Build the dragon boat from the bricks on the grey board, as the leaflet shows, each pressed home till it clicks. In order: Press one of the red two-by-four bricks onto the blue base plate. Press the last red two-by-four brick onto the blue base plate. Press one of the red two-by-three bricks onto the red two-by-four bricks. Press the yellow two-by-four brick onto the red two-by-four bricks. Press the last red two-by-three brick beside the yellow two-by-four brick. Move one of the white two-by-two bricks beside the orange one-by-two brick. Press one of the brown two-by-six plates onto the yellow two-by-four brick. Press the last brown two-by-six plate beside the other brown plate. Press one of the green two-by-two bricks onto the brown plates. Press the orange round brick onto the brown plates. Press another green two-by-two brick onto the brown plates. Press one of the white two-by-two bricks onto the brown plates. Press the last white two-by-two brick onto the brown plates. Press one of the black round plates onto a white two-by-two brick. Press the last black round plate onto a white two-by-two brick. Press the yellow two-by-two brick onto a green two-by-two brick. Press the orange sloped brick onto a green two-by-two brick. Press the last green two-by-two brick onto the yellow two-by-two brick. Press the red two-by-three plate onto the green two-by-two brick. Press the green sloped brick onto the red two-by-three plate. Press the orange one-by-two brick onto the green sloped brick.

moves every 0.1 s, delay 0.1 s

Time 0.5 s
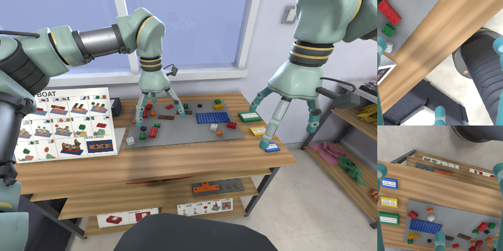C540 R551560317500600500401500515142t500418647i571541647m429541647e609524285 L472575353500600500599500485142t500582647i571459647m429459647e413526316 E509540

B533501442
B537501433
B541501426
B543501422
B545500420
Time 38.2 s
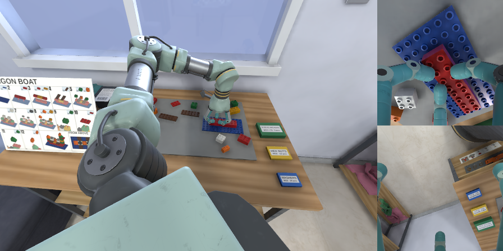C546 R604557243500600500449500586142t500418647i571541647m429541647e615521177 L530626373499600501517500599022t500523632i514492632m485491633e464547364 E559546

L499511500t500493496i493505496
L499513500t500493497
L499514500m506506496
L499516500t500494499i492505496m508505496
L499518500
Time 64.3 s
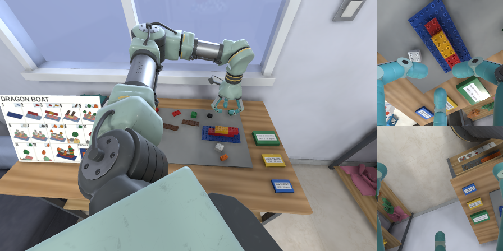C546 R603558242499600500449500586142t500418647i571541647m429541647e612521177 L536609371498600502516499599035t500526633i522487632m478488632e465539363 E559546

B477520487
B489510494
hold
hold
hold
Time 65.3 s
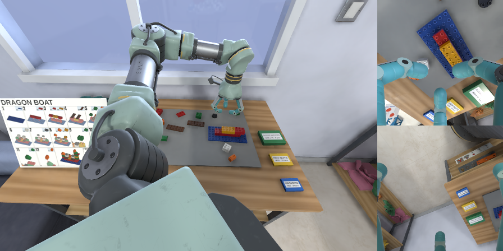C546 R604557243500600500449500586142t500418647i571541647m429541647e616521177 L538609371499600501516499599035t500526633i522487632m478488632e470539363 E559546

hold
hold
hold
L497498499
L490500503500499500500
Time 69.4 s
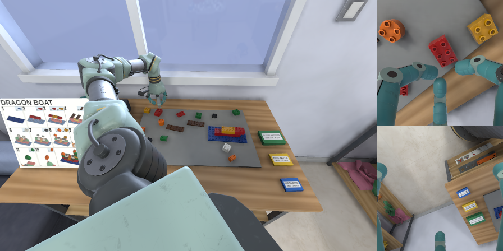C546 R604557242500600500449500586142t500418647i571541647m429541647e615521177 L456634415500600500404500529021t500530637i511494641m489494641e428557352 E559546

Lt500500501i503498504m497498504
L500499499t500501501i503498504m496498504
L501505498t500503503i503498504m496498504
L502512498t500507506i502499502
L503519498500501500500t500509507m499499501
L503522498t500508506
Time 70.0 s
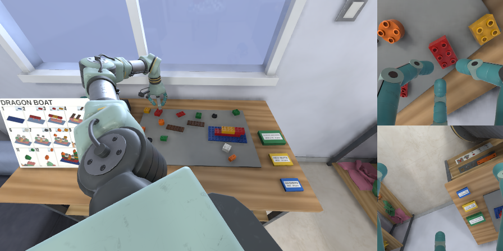C546 R604557242500600500449500586142t500418647i571541647m429541647e615521177 L457636415500600500404500529031t500533641i516491647m483491647e429557352 E559546

L501520498t500505503
L500515498
L499508498
hold
L500499499
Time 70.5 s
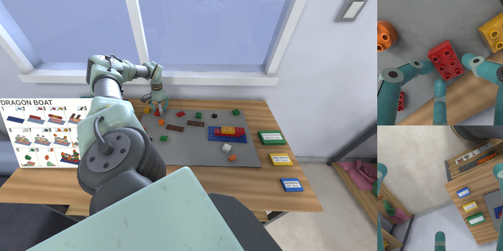C546 R604558242500600500449500586142t500418647i571541647m429541647e615521177 L457645414500600500405500530036t500541647i516491647m484490647e433557354 E559546

hold
hold
Lt500490500i496503500m505503500
Lt500486500
Lt500487500i496502500
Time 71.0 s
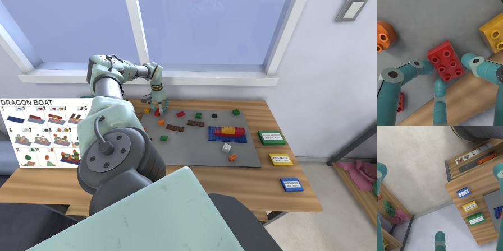C546 R604557242500600500449500586142t500418647i571541647m429541647e615521177 L457645414500600500405500530034t500539647i516491647m484491647e433557354 E559546

Lt500484498i495503499m504503499
Lt500481496i493506498m506506497
Lt500479494i491509497m508510496
Lt500476492i491513496m509514494
Lt500474490i491516493m509517493
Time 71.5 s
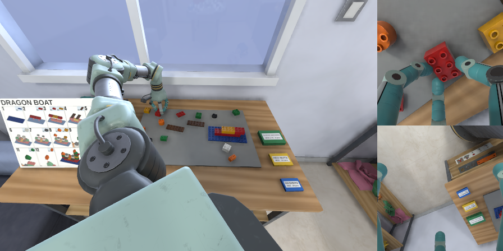C546 R604557243500600500449500586142t500418647i571541647m429541647e615521177 L457645415500600500405500530027t500531648i513489649m487488648e433557354 E559546

Lt500474489i492518492m509519492
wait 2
L500489498
L501480498
L505472496500501500500
L510471492500502500500
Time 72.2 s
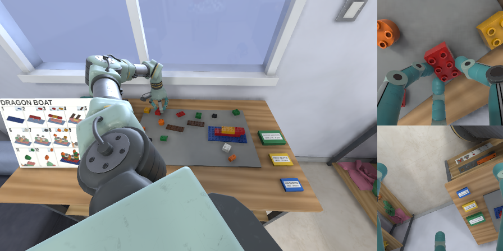C546 R604557242500600500449500586142t500418647i571541647m429541647e615521177 L458640414500600500405500530027t500531648i512489648m487489648e431557353 E559546

L522476485500508500500
L534481479500515500500
L546485473500522500500
L553487470500527500500
L557488467500530500500
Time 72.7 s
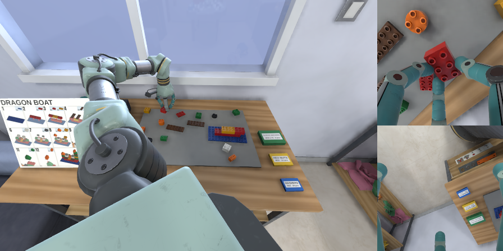C546 R604557242500600500449500586142t500418647i571541647m429541647e615521177 L470633407500600500412500547027t500531648i512489648m487489648e429557352 E559546

L558488466499531500500
L558489466499531500500
L558490466499531500500
L558493466500531500500
L558494466500531500500
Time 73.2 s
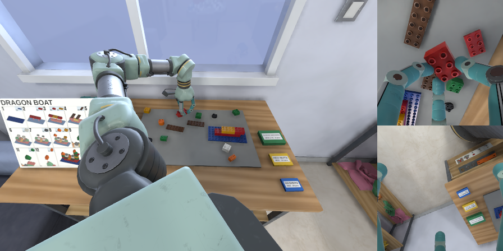C546 R604557242500600500449500586142t500418647i571541647m429541647e615521177 L495629394500600500442500581027t500531648i512489648m487489648e436554356 E559546

L558495466500530500500
L558496466500530500500
L557497466499530500500
L555498467499529500500
L549500471499526500500
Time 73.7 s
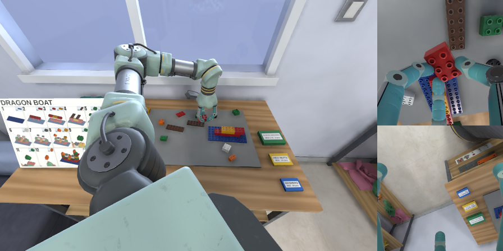C546 R604557242500600500449500586142t500418647i571541647m429541647e615521177 L520628380499600500483500599027t500531648i512489648m487489648e452552362 E559546

L541502475500521500500
L529505482500514499500
L518508488500508499500
L508507494
L503503497
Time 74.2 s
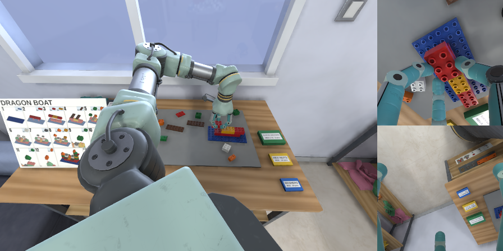C546 R604557243500600500449500586142t500418647i571541647m429541647e615521177 L535631371499600500509500600027t500531648i512489648m487489648e467552364 E559546

hold
hold
L498502498
L497505498500501499500
L497508499
L499508499
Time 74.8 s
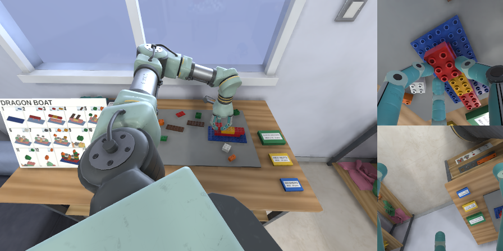C546 R604557243500600500449500586142t500418647i571541647m429541647e615521177 L534633371500600500510500600027t500531648i512489648m487489648e467553364 E559546

L500509499
L501508498
hold
L500501499
hold
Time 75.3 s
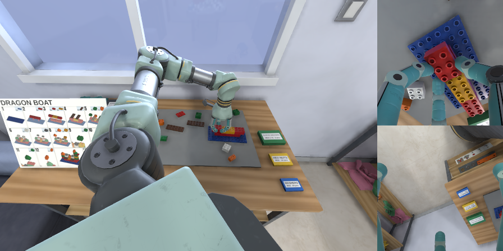C546 R604557243500600500449500586142t500418647i571541647m429541647e615521177 L534636371500600499510501600027t500531648i512489648m487489648e468554364 E559546

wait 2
L499499499
L499500499
L499501499
L500501499
hold
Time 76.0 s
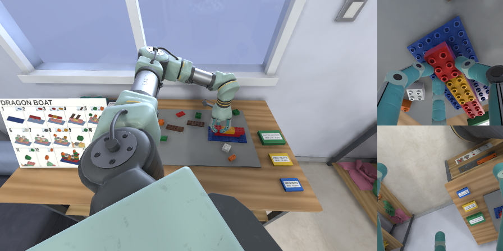C546 R604557243500600500449500586142t500418647i571541647m429541647e615521177 L534637371500600499510501600027t500531648i512489648m487489648e468554364 E559546

L501499499
hold
L500499500
L498499499
hold
L498499497
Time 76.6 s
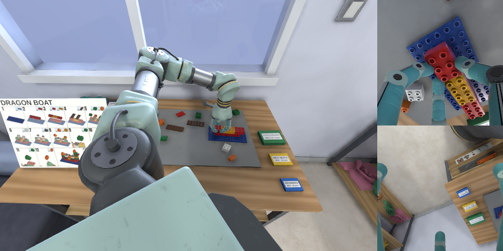C546 R604557243500600500449500586142t500418647i571541647m429541647e615521177 L534637371500600500510500600026t500531648i512489648m487489648e468554364 E559546

L500499497
hold
L501500499
L500503499
L500506499
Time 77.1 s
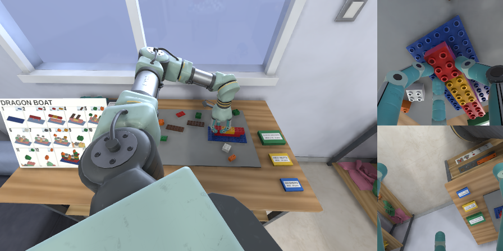C546 R604557243500600500449500586142t500418647i571541647m429541647e615521177 L534638371500600500510500600026t500531648i512489648m487489648e468555364 E559546

L499509499
L499511499
L499510500
Lt500494498i499505498m502505498
L499506500t500491496i499508497m502508497
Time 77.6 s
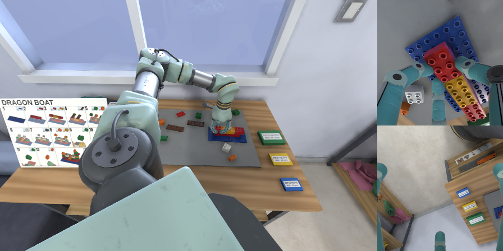C546 R604558243500600500449500586142t500418647i571541647m429541647e615521178 L535639372501600500509500600026t500531648i512489648m487489648e469555365 E559546

L499504500t500487495i498512496m503512496
L499501500t500482493i498515495m503515495
L499499500t500478492i496516494m504516495
Lt500476491i494517494m506517495
L499499499
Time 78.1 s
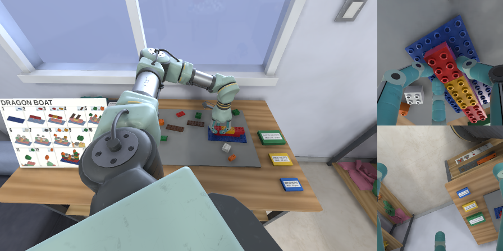C546 R604558243500600500449500586142t500418647i571541647m429541647e615521177 L535639371500600500510500600026t500532647i512490647m488490647e468555364 E559546

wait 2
Lt500511500i503498500m497498500
Lt500516499i504497500m496497500
Lt500516499i506496500m494496500
Li503498500m496498500
Lt500498500i501501500m499501500
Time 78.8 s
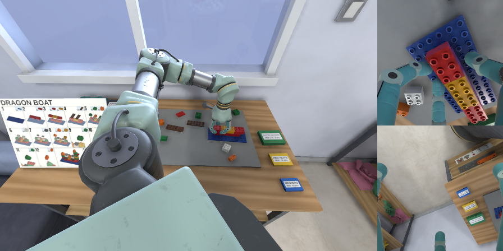C546 R604557243500600500449500586142t500418647i571541647m429541647e615521177 L534640371500600499510501600043t500548647i517487647m484487647e468555364 E559546

Lt500493501i499503500m500503500
Lt500492500
Li500502500
hold
Lm500501499
hold
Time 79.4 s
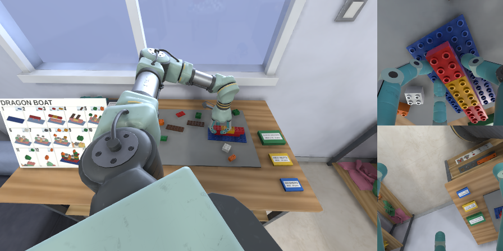C546 R604557243500600500449500586142t500418647i571541647m429541647e615521177 L534640371500600499510501600036t500540647i517490647m484490647e468555364 E559546

hold
L500488498t500494498i503498492m497498492
L500479497t500488491i508495489m492495490e500490501
L501473493t500487487m491495490e501487499
L503475487500502500500i505497492m495498492
L507483478500507500500
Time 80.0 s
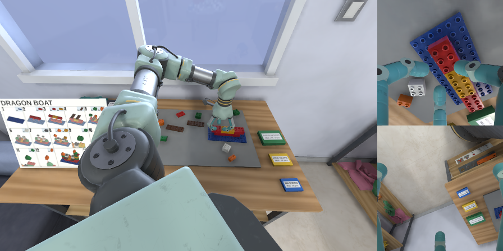C546 R604558243500600500449500586142t500418647i571541647m429541647e615521177 L535634370500600500510500600036t500527636i522487636m478487636e468553364 E559546

L510491470500514500500t500499497
L512499466500520500500i500500499
L512505465500523500500t500501499
L511511467500523500500
L509517470500523500500
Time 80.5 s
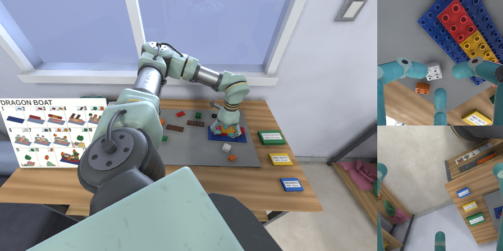C546 R604557243500600500449500586142t500418647i571541647m429541647e615521177 L539632358500600500533500594035t500526632i523487633m478488632e471551364 E559546

L507524476500519500500
L505529482500515500500
L503528489
L501523494
L500514497500501500500
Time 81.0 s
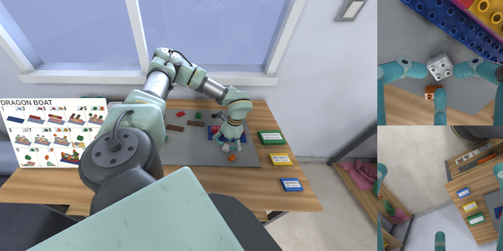C546 R604557243500600500449500586142t500418647i571541647m429541647e615521177 L542644350500600500554500584036t500526632i523487633m478488632e479556364 E559546

hold
hold
hold
Lt500496500i496502500m504502500
Lt500495500
Li496503500m504502500
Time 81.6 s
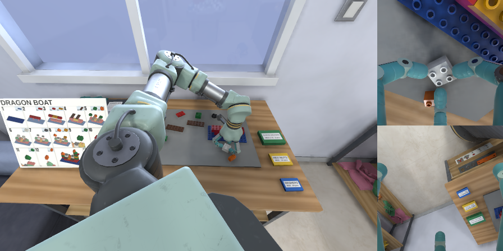C546 R604557243500600500449500586142t500418647i571541647m429541647e615521177 L542646350500600500554501584032t500524632i521488633m479488632e479557364 E559546

Lt500497500i496503500m504502500
Lt500497500i496503500m504502500
Lt500497500i496502500m504502500
Lt500496500i500499500m500499500
Lt500501500i499500500m501500500
Lt500499498i496502497m504502497
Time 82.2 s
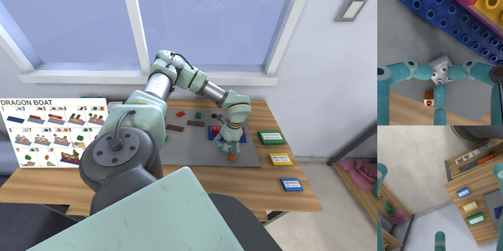C546 R604557243500600500449500586142t500418647i571541647m429541647e615521177 L542646350500600500554500584022t500519633i517490633m483490633e479557364 E559546

Lt500498498i493504496m507504496
Li494503497m505503497
Li494503497m506503497
Lt500496498i493503496m507503496
Li492504496m507504496
Lt500495497i492504495m508504495
hold
L499497499
L499490499
L499482499
L498474498
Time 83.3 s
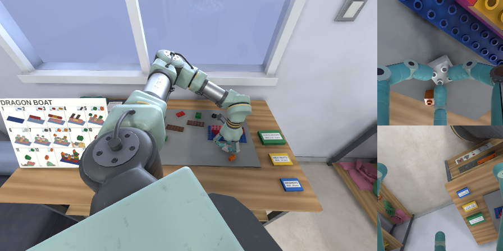C546 R604557243500600500449500586142t500418647i571541647m429541647e615521177 L542644350500600500554501584022t500519632i517491633m483491633e479557364 E559546

L494472496e494485501
L486476490
L478483484
L470492479
L466497477501500501500
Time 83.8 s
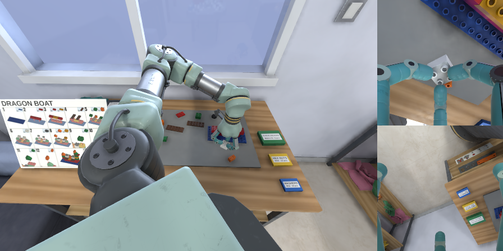C546 R604558243500600500449500586142t500418647i571541647m429541647e615522177 L537636346500600500554500584022t500519632i517491633m483491633e474553364 E559546

L468503478
L474508482
R500499499 L483517487
L490523493
L496524496
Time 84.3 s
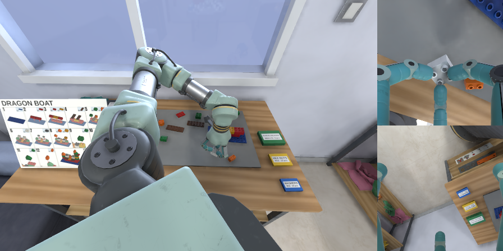C546 R604558243500600500449500586142t500418647i571541647m429541647e615522177 L526640339499600501554500584022t500519632i517491633m483491633e466555364 E559546

L498519498
L499511499
L499504499500500500500
hold
hold
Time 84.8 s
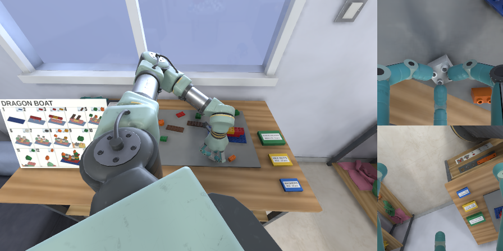C546 R604558243500600500449500586142t500418647i571541647m429541647e615522177 L525646339499600500554500584022t500519632i517491633m483491633e467558364 E559546

hold
L500498499t500498499i496502498m504502498
Lt500499500i499500500m501500500
L500497499t500502500i501499500m499499500
L500495499t500503500i503498500m497498500
L498490500t500505500i504498500m496498500
L496484502t500505500i505497500m495497500
L489482508
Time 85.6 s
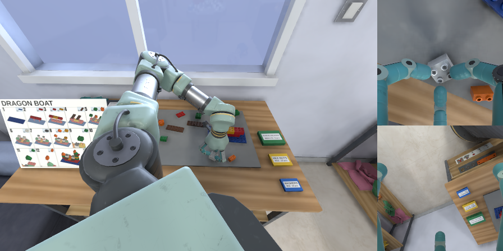C546 R604558243500600500449500586142t500418647i571541647m429541647e615522177 L525645339499600500554500584029t500523632i520489633m480489633e467558364 E559546

L482483515500499500500
L471486525500496500500
L463489533500493500500
L456491539500491500500
L453492542500491500500
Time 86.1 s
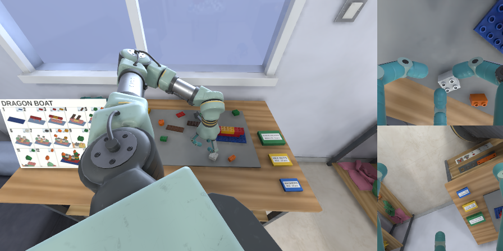C546 R604558243500600500449500586142t500418647i571541647m429541647e615522177 L513639350499600500549500587035t500526632i522487633m477487633e448555361 E559546

L452494542500491500500
L453495543501491500500
L453498543501490500500e461506480
L453500542501490500500e465507480
L455501540500491500500e472508483
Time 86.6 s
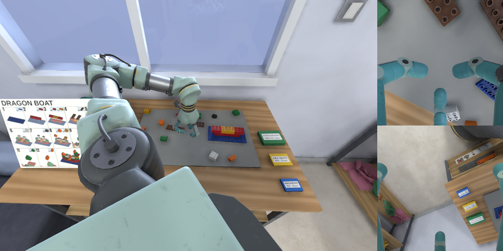C546 R604558243500600500449500586142t500418647i571541647m429541647e615521177 L493637369500600500536500593035t500526632i522487633m477487633e428556352 E559546

L459502535500492500500
L467505528500493500500
L475510521501494500500
L485518513501496500500
L492525507501497500500
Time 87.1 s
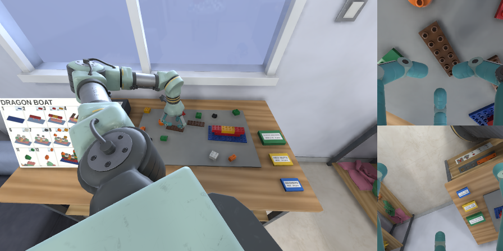C546 R604557243500600500449500586142t500418647i571541647m429541647e615521177 L480639380500600500527500596035t500526632i522487633m477487633e422558348 E559546

L497526502
L499521500
L500512499
hold
hold
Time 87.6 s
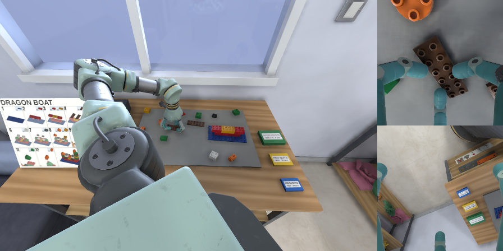C546 R604557243500600500449500586142t500418647i571541647m429541647e615521177 L479649382500600500525500597035t500526632i522487633m477487633e425558350 E559546

hold
Lt500495500i496502500m504502500
Lt500494500i495502500
Li495502500m504502500
Lt500501500i495503500m504503500
Li496503500m504503500
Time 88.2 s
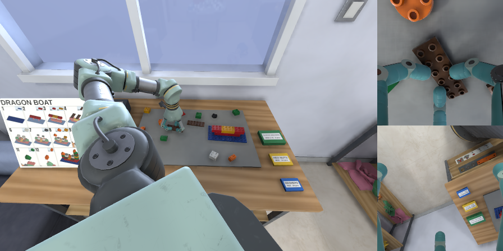C546 R604557243500600500449500586142t500418647i571541647m429541647e615521177 L479649382500600500525500597026t500522633i517489633m482489633e425558350 E559546

Li496503500m504503500
Li496503500m504503500
Li500501500m502501500
Lt500497499i497502498m503501498
Lt500495498i495502496m504502496
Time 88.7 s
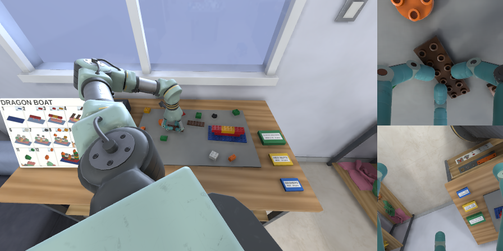C546 R604557243500600500449500586142t500418647i571541647m429541647e615521177 L479649382500600500525500597022t500524633i515492633m485492633e425558350 E559546

L499497499m505502496
L499490498t500495497i494503496m505503496
L501481498t500494497i494504496m506504496
L505473498500501500500i493505495m507504495
L511471497500503500500
